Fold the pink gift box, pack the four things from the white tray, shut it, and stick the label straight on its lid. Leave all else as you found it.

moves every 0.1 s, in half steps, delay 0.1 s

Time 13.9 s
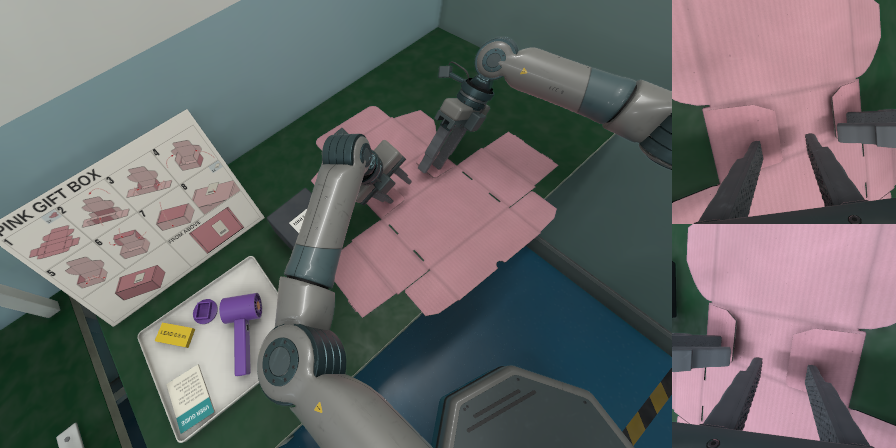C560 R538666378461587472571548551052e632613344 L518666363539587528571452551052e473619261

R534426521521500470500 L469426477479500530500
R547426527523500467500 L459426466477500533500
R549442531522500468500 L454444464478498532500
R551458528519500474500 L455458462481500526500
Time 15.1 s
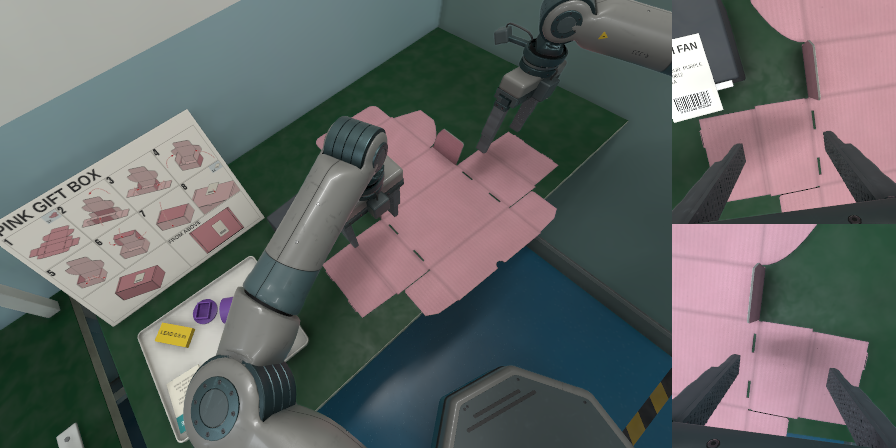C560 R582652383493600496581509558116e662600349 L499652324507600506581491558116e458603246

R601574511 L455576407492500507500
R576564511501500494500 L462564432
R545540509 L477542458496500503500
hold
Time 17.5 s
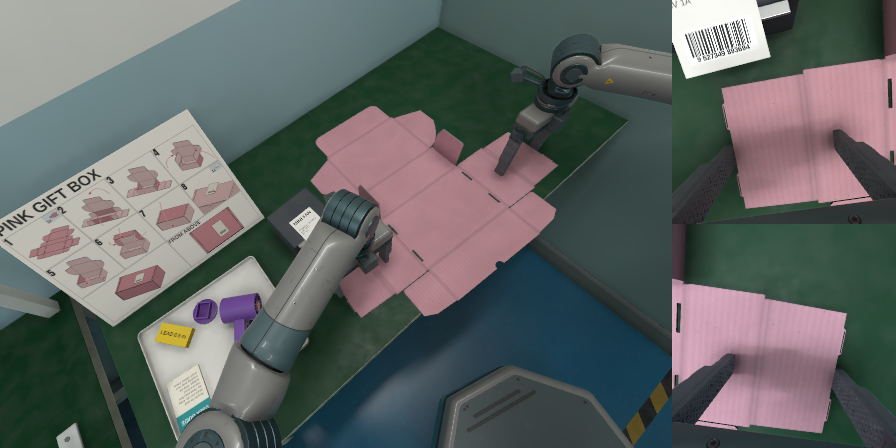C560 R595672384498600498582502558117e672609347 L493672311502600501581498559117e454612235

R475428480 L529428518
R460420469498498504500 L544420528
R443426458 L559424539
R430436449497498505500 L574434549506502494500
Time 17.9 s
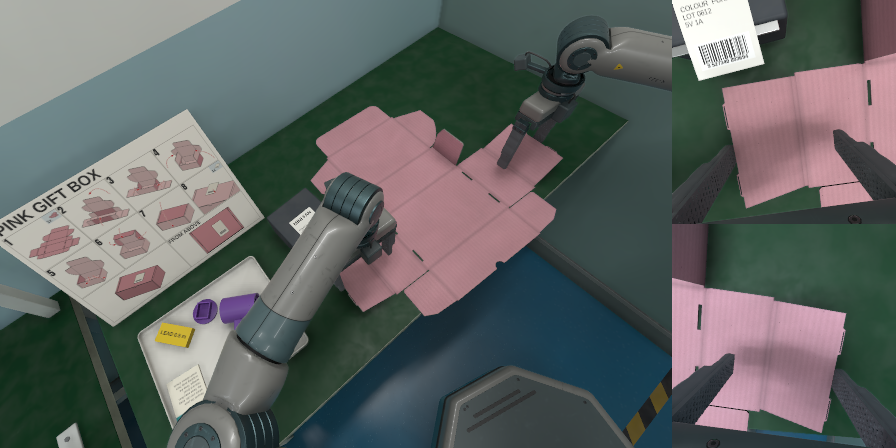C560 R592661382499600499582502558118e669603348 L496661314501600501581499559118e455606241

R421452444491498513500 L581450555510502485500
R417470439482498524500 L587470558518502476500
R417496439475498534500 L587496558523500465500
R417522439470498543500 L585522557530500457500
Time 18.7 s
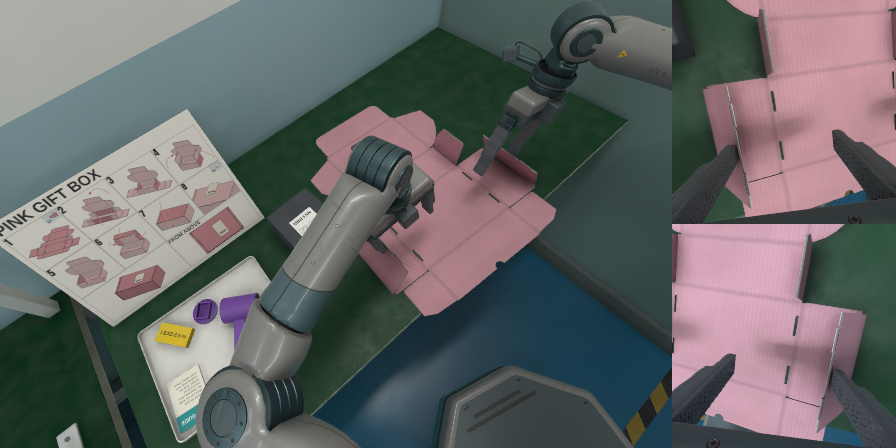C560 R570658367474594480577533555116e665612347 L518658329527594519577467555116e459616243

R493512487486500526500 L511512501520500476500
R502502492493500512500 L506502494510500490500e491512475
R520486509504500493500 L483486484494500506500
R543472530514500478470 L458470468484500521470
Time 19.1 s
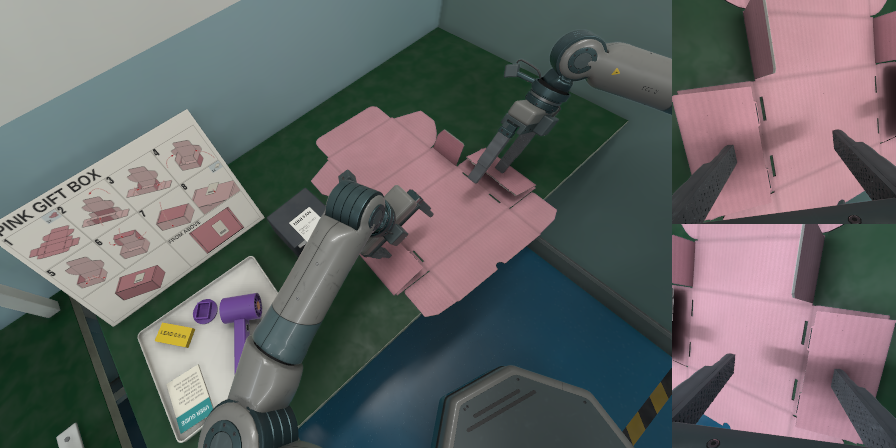C560 R569660366462588473572547552116e669616346 L519661330538588528572453551116e456619237

R579464556522500468500 L421464444477498531500
R604468572525500466460 L399468427477500535460
R608484574525500466464 L394486422475500534464
R596502563523500469460 L407502432476500532460
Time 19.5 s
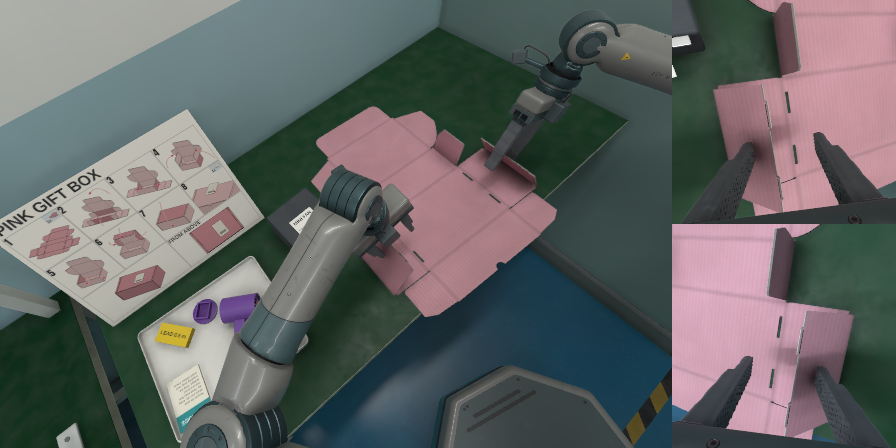C560 R581656374477596483578529556059e671607347 L507656322523596517578471556053e453610236

R562514540518500476468 L438512455482500524468
R532516522511500483466 L469514477489500517473
R511508506
R497498496502500496500 L503498499498500504500
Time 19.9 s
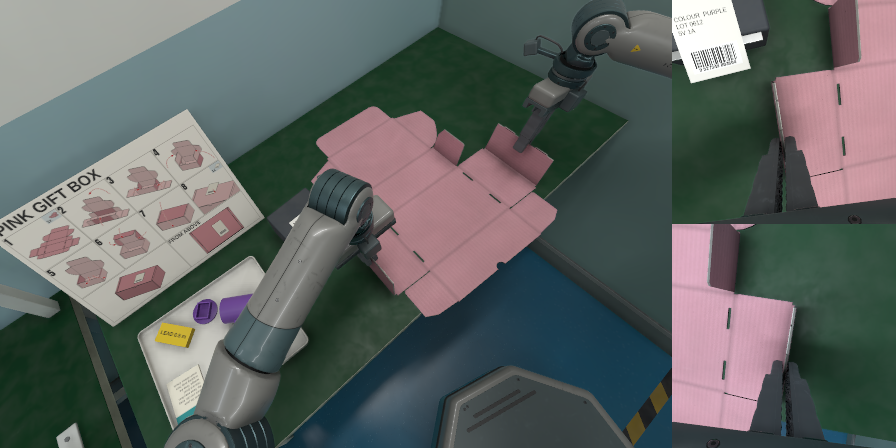C560 R591658382489599492581514558002e673605347 L497658314511599508580486558002e453608234

R494482494503500495500 L505484503497500505500
R490464490507500490500 L511464506493500510500
R477438483511500483500e454448509 L524438515489500517500e529444568
R465422472517500477500e441418509 L538422523485500524500e544406592
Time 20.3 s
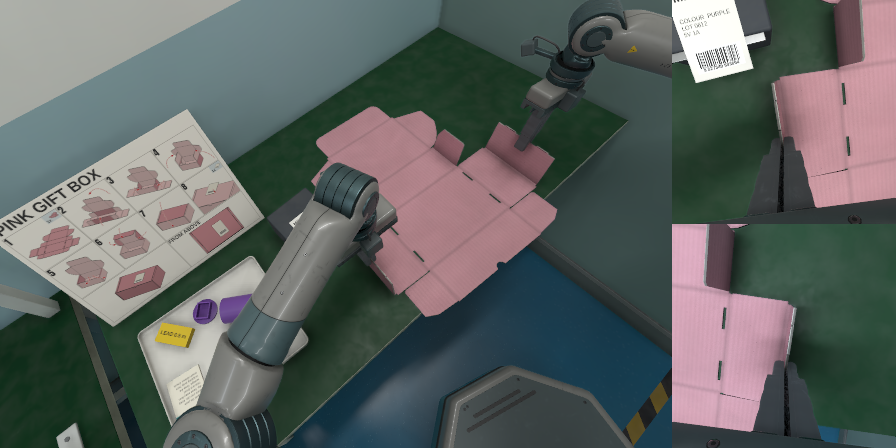C560 R590656381493600495581509558002e671603348 L498656315507600505581491558002e454606238

R448416461520500472500e451434506 L554416534479500530500e566374613
R437420452522498468500e398370499 L566420542478500532500e587358620
R440440456521498470500e395372493 L562438540479500530500e595372610
R447458463519498474500e405382487 L552458535482500524500e588400586
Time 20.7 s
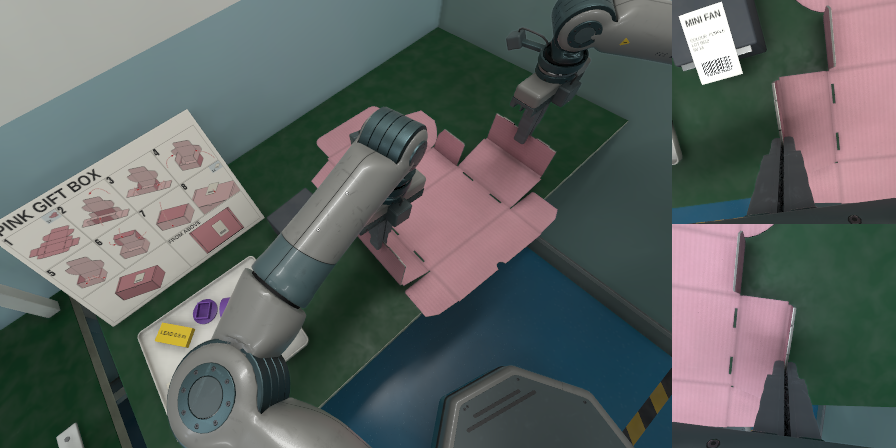C560 R583642376512599509580485557002e655583349 L505643320488599491580515558002e467583259

R466478475e438434489 L532478522490500515500e560438553
R481490485506500494540 L518488512496500507540e534472530
R493496492501500498540 L509494505501500503540
R497496496499500502540 L504496500502500501529
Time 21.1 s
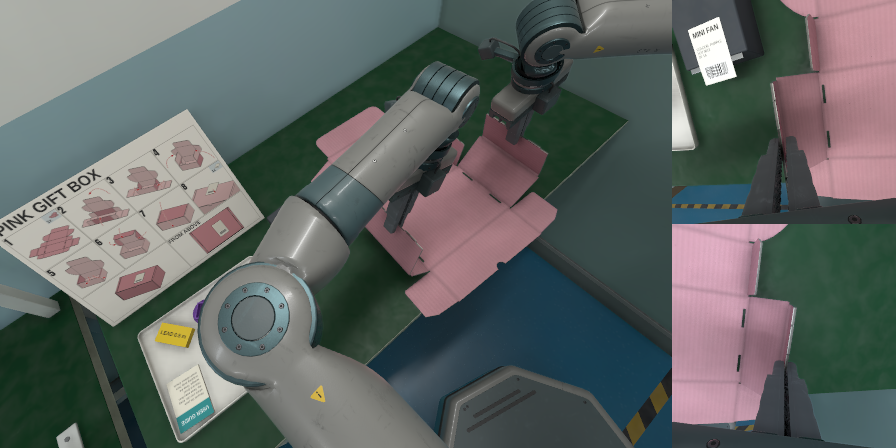C560 R578639372521596515578474556007e647575347 L510639324479597484578526556023e474575265

R500496496499500502514
hold
hold
hold
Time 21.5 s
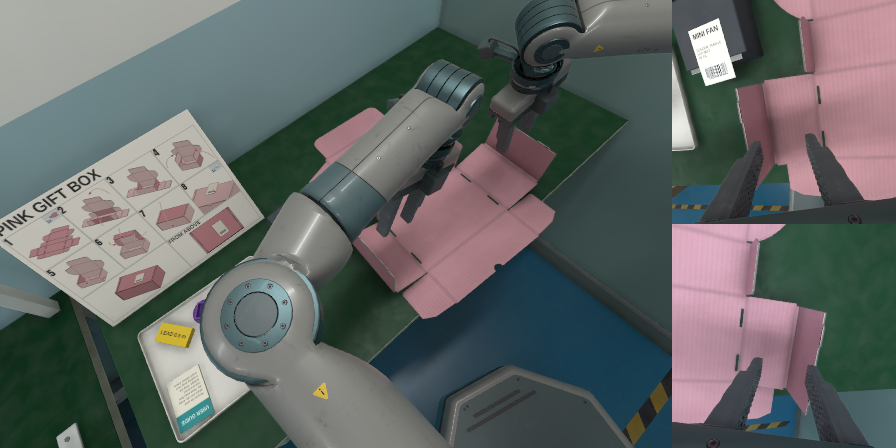C560 R578639372521597515579474556052e648574347 L511639324478597485578526556052e474575266

hold
R515500476498500504500 L512500473503500495500e488484484
R534500450493500508500 L527502446506500489500e470478463
R557500419490500515500 L543500412511500483500e452482442
R572502400487500520500 L555502389513500480500e439500428
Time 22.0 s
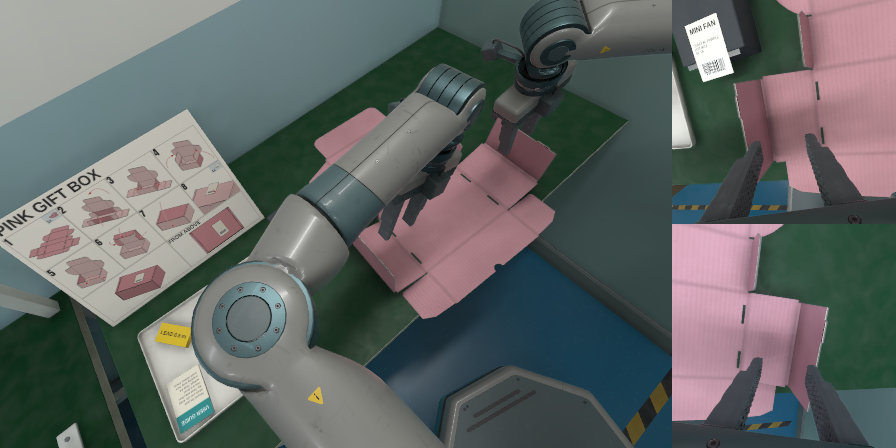C560 R580639368518597513579477557052e655575348 L513639320481597487579523557052e470572261

R580512391483500523500 L559510377517500477500e434518421
R578528394482500524500 L557526381516500475500e433532418
R561564421481500522500 L540564408515500476500e440562429
R541602454482502520500 L522602442512500477500e448596440
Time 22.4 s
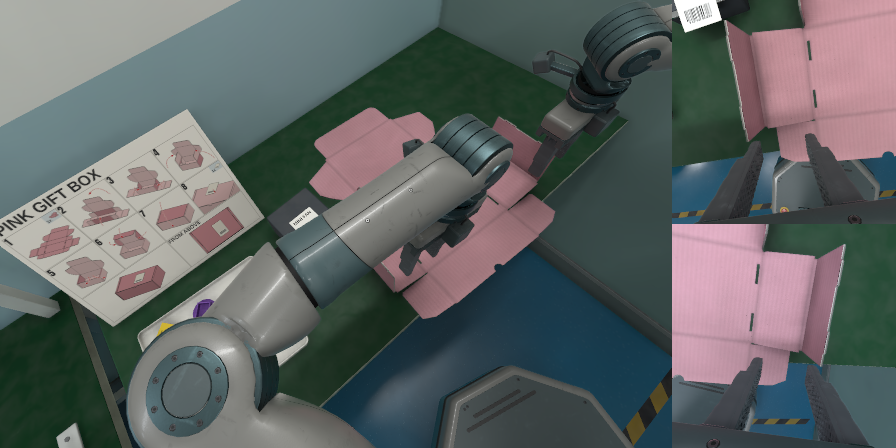C560 R591641353507599507581490558052e671578347 L521641303491600496581510558052e462574251

R522630480484502517500 L507630470510500481500e459610450
R512638495488500514500 L499638486509500484500e469606461
R506620497493500510500 L499620490506500489500
R505594498 L501596494
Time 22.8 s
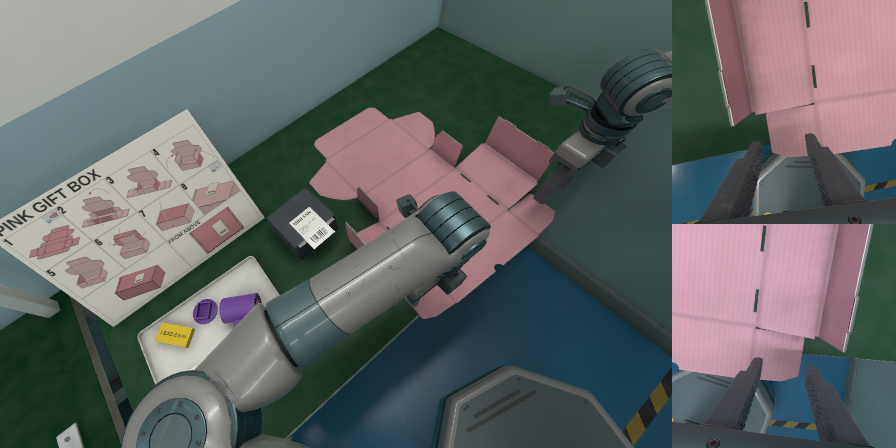C560 R596662348497600497581504558052e684594346 L523662296503600503581496558052e454592241

R504564497 L502564496
R502542496 L503542499
R494520494 L507522504
R486508488 L514508508
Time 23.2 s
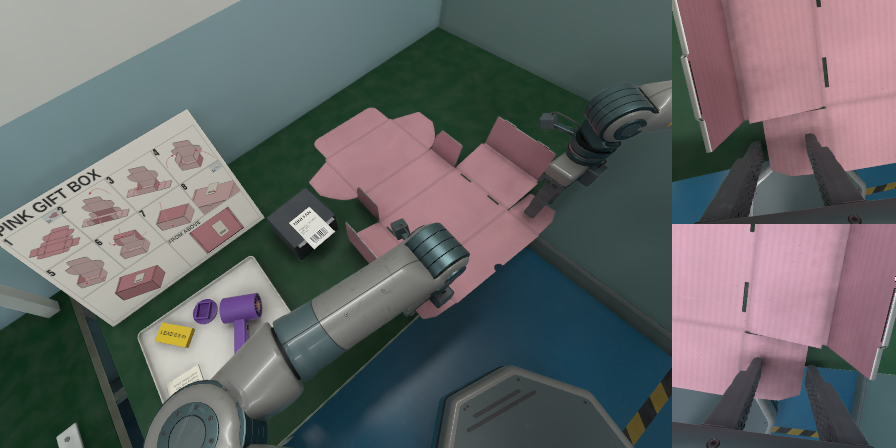C560 R597673348495600496581506558052e685599346 L524673296505600503581494558052e454598241

R486500488 L514502508
R489498492 L514500508
R492492493 L511494506
R492486493 L511486506
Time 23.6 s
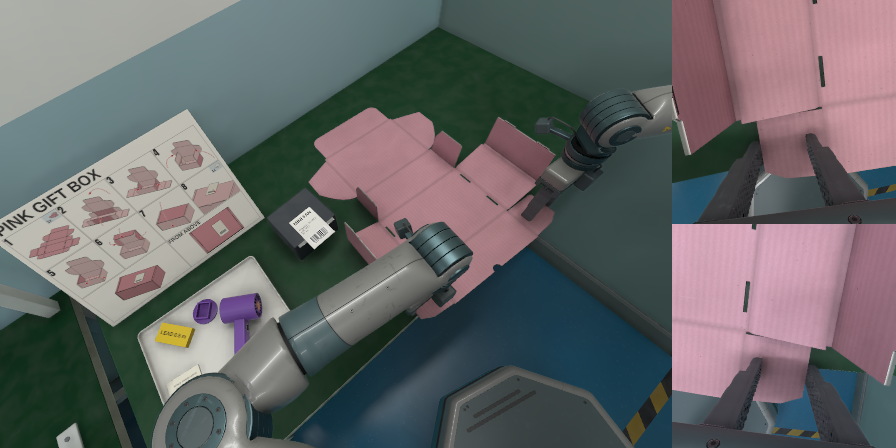C560 R596673347496600497582505558053e683599346 L524673296504600503581496558053e455598242

R489468492 L512468507
R484450487 L518450510
R475436480e481466506 L527434517
R463430471 L539430525
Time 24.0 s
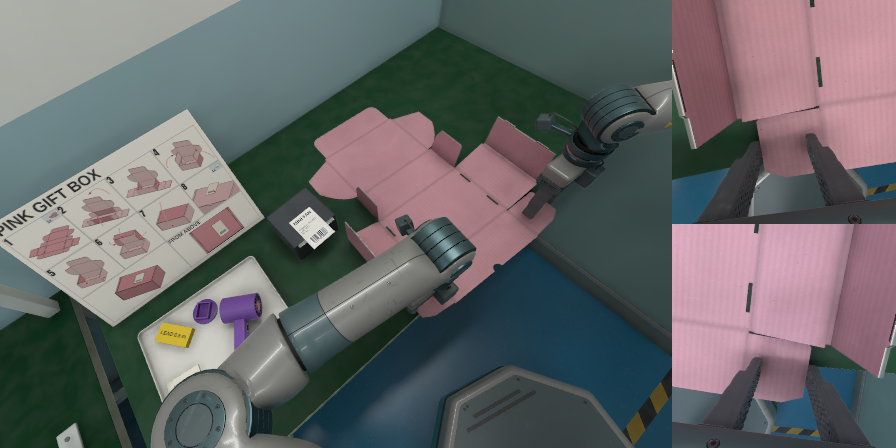C560 R595668347497600498582504557054e682595346 L525668297503600502581496558054e456594244

R448434461 L553434536
R437446452 L565444544
R430462449492498511500 L571460550509500487500
R427478445485498519500 L576478553516502479500
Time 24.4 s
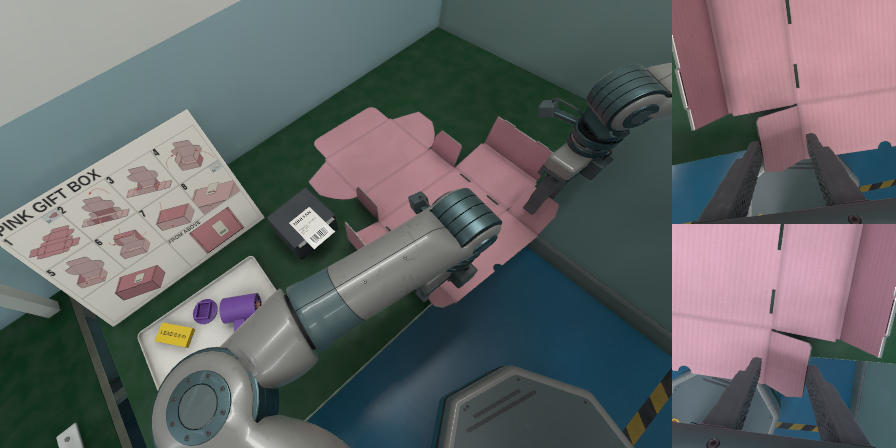C560 R588656342497600498582503557053e674589348 L532657301503600502581497558054e461588252

R424502443477498531500 L578502553522502468500e503532506
R422524442473498538500 L580524554527502462500
R430552449468498542500 L571552550530500457500
R445574459468500542500 L554576538530500457500
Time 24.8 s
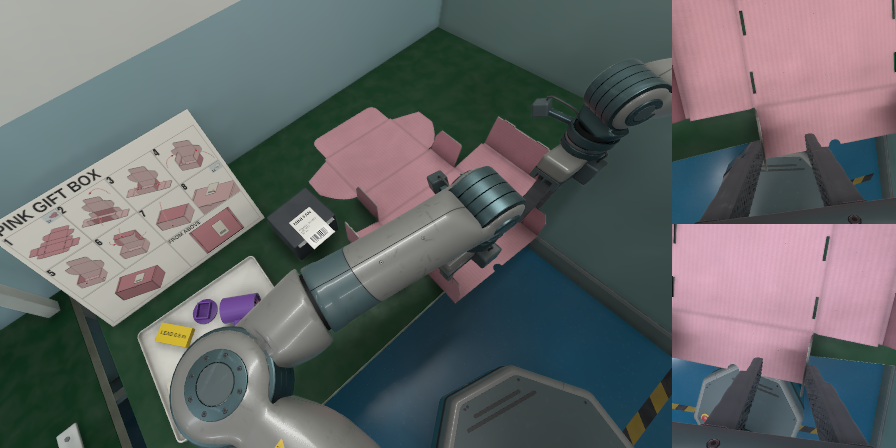C560 R578653335485598490580518557051e672591348 L542653309514598511580482557051e463589254

R468584476470502538500 L531586523526500460500
R477554483476502537500 L522554514526500464500
R493530487484500525500 L513528500520500475500
R498518492491500516500 L508518498
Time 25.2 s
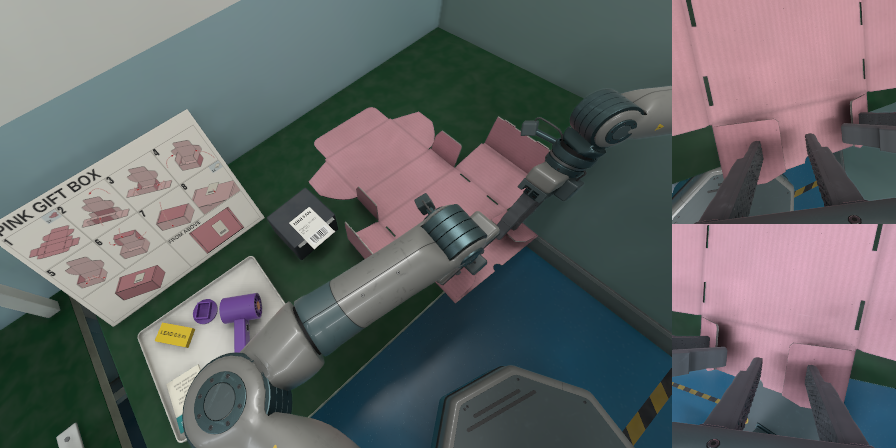C560 R570665330463589473573546551052e681609345 L549665315537589526572454552052e457608244

hold
R501498498500500500500e502494501 L500498500500500500500
R507472504506500489500 L494474494492500511500
R518444510514500478500 L484446487484500521500
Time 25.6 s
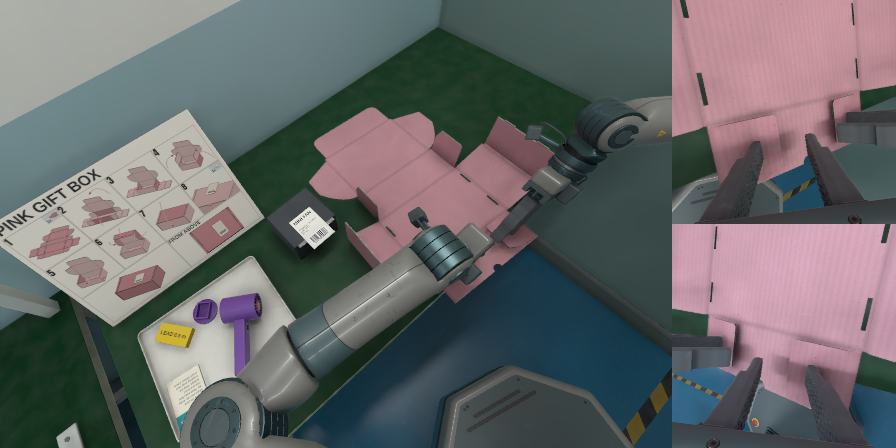C560 R570666329460587472571549551052e682609345 L550667314540587529571450550052e457609243

R532426522521500470500 L469426477479500530500
R544428528525500466500 L456428467477500533500
R547444530522500468500 L454444464478500532500e513420530
R547458530518504471500e483458507 L456458472484504525500e510436519
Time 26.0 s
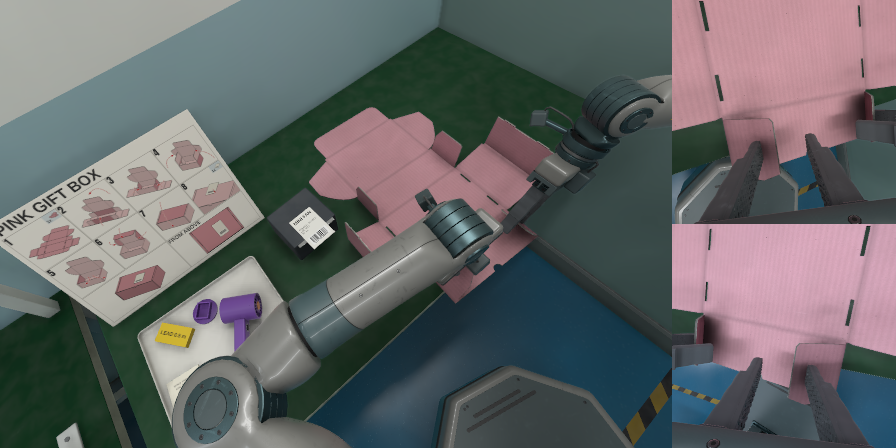C560 R574657332472594480576535554052e678599347 L546658312528594520576465555052e458598248

R547464527512524474500e493450501 L461462504498526517500e506464510
R547464523507546474500e498448499 L469462540511552508500e499480502
R538470518502564479500 L483472570523570503500
R526480512501572482540 L495488588529578502500
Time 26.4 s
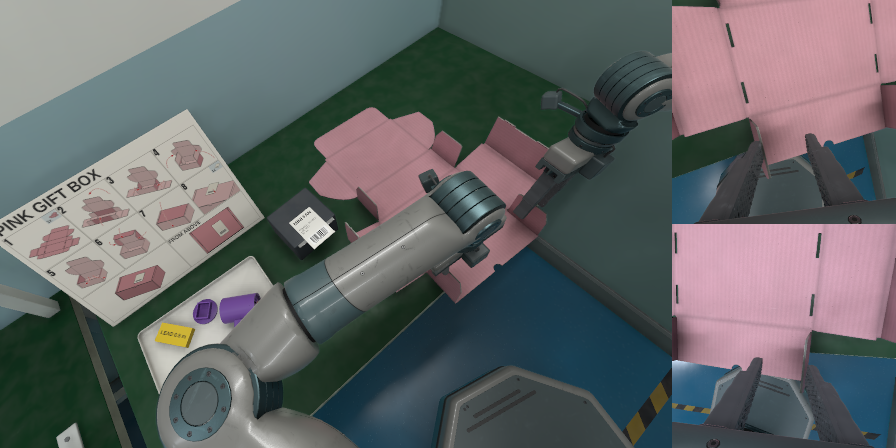C560 R583650337486599490588517544052e677588347 L539650313520597515588476542052e459590249

R514490508501576485540 L509508601532580504500
R507496504502578488540 L517524607536580506540
R505500503502578488520 L522534610538580505540
R504502502501578489500 L526538612538580505540
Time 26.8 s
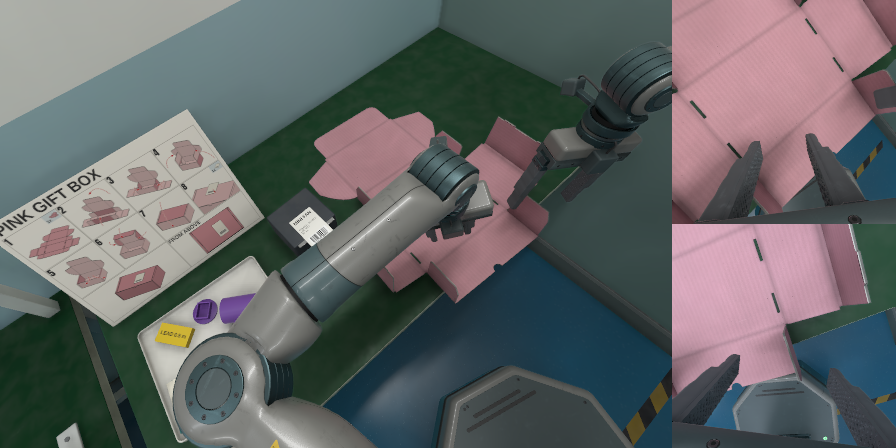C560 R585649339492600496600509504112e675585347 L540652329526594521596474495082e463595255

R504502502501578489500e478484502 L528538608538580505523e542544548
R504504502501580489500 L527540606537578507500
R502514501501578489500 L527548594539578508500
R502530501500576491500 L525558580539576508500
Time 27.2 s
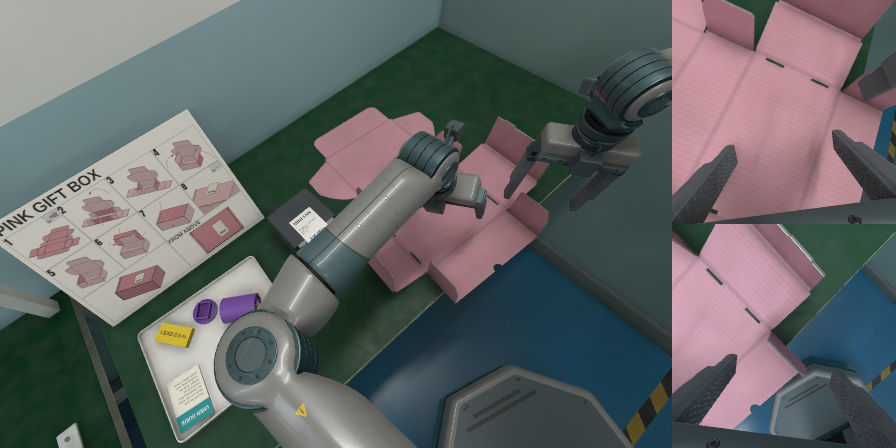C560 R586649339497600499592503460112e672583348 L544658346535590525584482449115e470602263

R499560502501572494500 L519558553536564508500
R498586504502566496500 L512554529530550507500
R499592502501554498500 L508536511519532506500
R499576502500540500500
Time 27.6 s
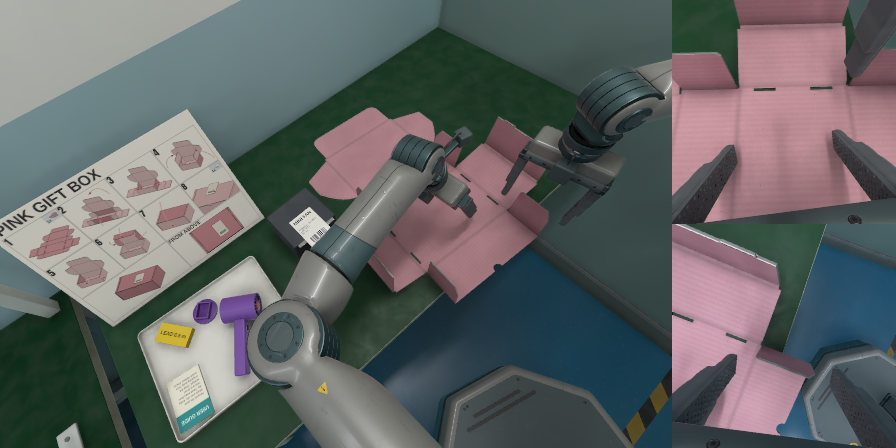C560 R585659340500600500569500428112e669588348 L547667355541587528561497421115e473610264

R498548499500524500500
L501500498
R498508499502504501500
R501502498
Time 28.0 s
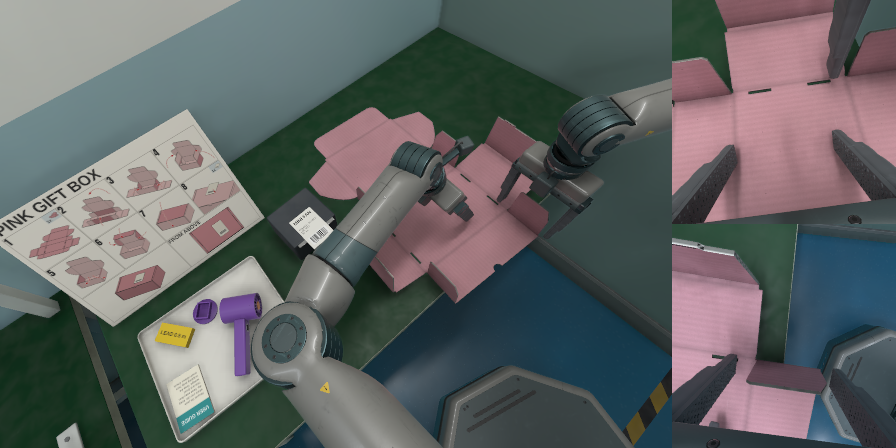C560 R585668340501600500558499419112e669592349 L547669356541587529558500418115e473611264

R501500498
hold
L499504497
L496516498
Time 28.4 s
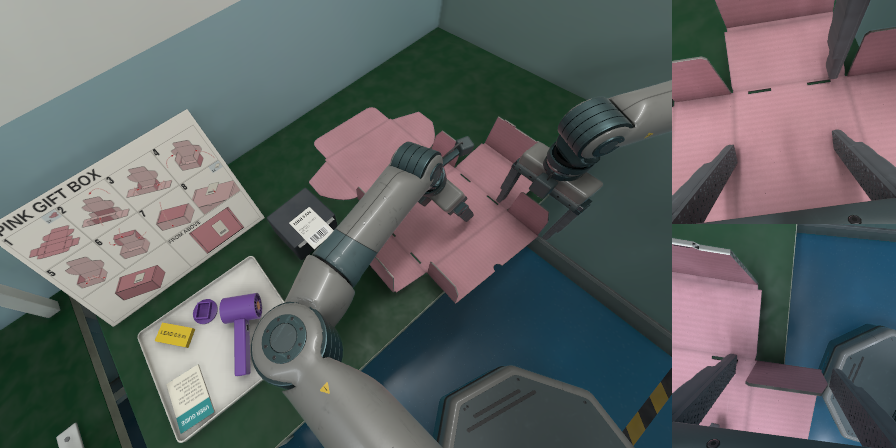C560 R585668340500600500558500419112e669592348 L547669356541587529558500418115e473611264

R496498503 L496524498
R487498511500502500500 L498528499
R483494516 L499524497
R485488515e486490501 Le504516500
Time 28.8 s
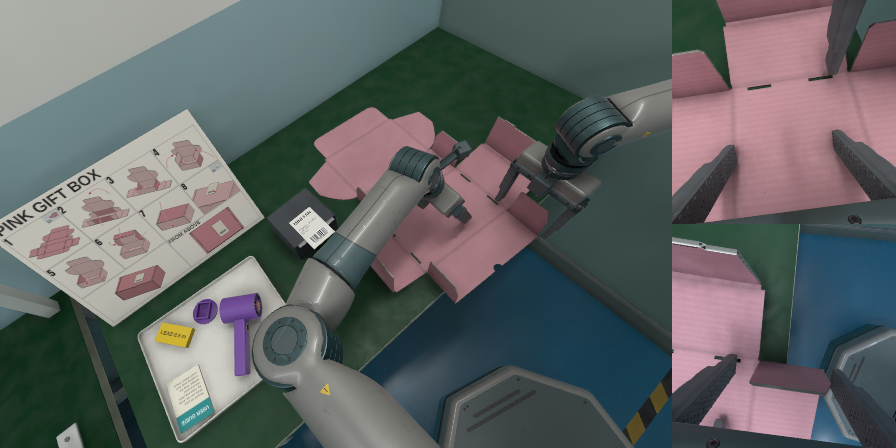C560 R584668342500600500558500418112e668592349 L547671356541586529558500418115e473613264

R487474516
R487454520
R477438533
R467430548
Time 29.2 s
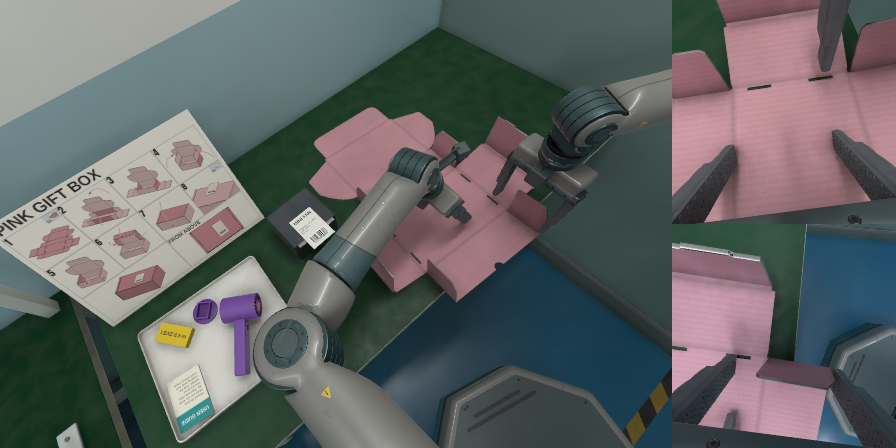C560 R582662344501600499557499418113e666589349 L547671356542586530558500418115e473613264

R456436560
R448446574
R447464578
R447480578
